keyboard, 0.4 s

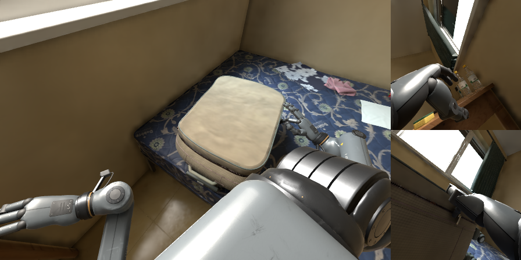R 425 551 487, -58 60 56, -28 -79 55, 10, tips 76 85 67, 26 70 125, 6 153 101, -22 144 97. L -423 426 70, -85 45 -26, 41 89 20, 73, tips 17 -2 123, 28 -91 125, 6 -91 125, -17 -91 121. Base. Head -38 50. Camera 723, 0 76 64, 100 0 0

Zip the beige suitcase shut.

R> d21 r1 w37 k6 e8 j3 z3 L> x1
